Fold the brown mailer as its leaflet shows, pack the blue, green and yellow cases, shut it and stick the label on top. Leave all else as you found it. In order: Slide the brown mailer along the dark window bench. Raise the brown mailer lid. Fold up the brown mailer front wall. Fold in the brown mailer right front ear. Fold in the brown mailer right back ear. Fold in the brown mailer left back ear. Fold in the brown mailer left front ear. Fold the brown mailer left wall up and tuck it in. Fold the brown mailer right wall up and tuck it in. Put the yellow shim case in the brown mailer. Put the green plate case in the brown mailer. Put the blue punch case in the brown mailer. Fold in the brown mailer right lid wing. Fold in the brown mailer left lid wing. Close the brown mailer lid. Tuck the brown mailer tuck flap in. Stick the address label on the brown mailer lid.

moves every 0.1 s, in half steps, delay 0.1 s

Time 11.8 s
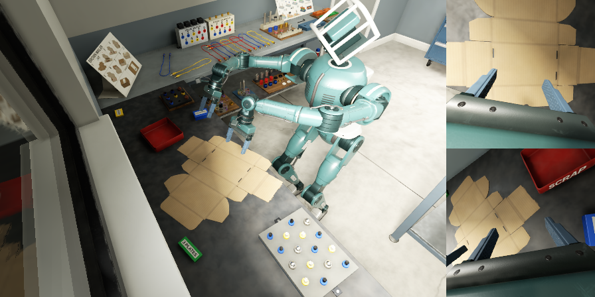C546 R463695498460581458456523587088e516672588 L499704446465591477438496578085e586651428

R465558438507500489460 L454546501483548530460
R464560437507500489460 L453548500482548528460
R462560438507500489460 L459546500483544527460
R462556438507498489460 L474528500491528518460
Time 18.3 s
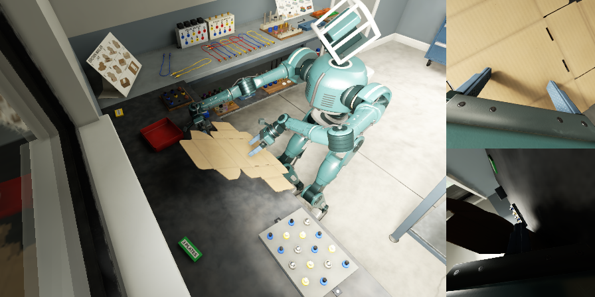C546 R471711463535529411514593535000e519688545 L518727465426567491511525596110e598663412

R524460517491482495500 L496528493537504482500
R540460527492470494500 L499528496534502485500
R551464531495466491500 L500526497521500491500
R558480535500466490500 L500524497
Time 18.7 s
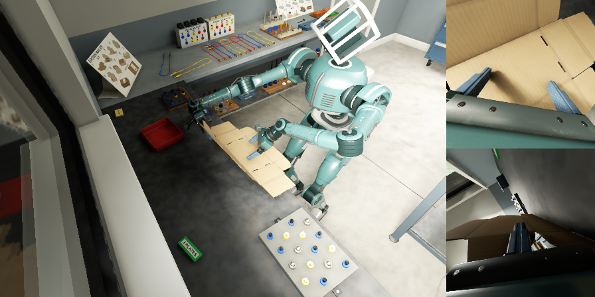C546 R477703468548522415513594531000e518687546 L517728465432573509515502599110e603664407

R562496537506468492500
R563514536513470500500 L500522497502498493460
R558532530521470513500 L502522499501498494460
R549544519523472525500 L502524499499498496460
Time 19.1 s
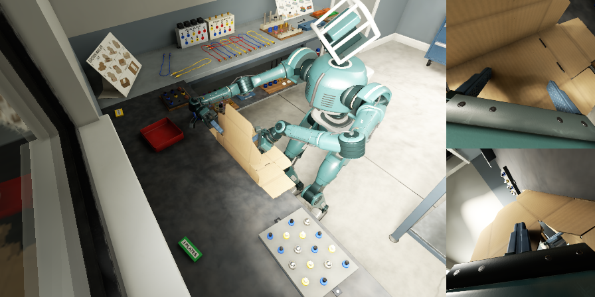C546 R488702474564523427509592537000e517690552 L517728465432573511515500599106e603664407

R539546507519480533500 L500524497500500497463
R530546499514486535500
R521544493508492532500
R511534491503494526500
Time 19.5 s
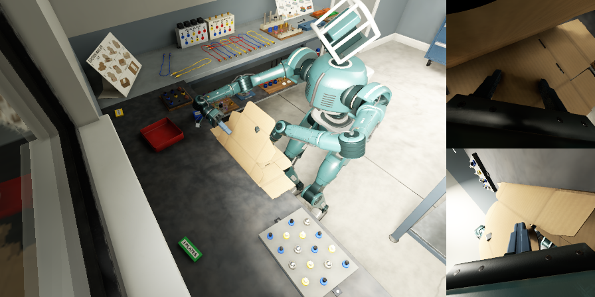C546 R497709478567546442484586549000e517692557 L518728465432572511515500599070e603664407

R504522489
hold
hold
R497506497
